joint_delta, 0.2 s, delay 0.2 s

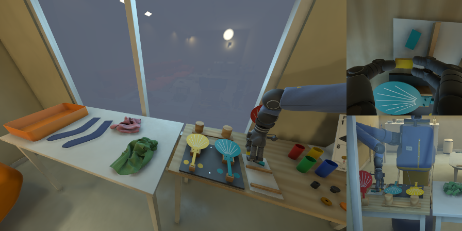R joints 117 38 -124 109 -68 15 -24, 738 -232 36, -1 0 -100, -100 -3 1, 36, tips 0 -31 158, 15 28 160, -15 28 160. Torso joints 518. Camera 142 25 579, 81 30 -50, 34 -94 -1

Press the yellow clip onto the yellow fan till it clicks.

R524475516510491529484485t500505499i500496499m500496499
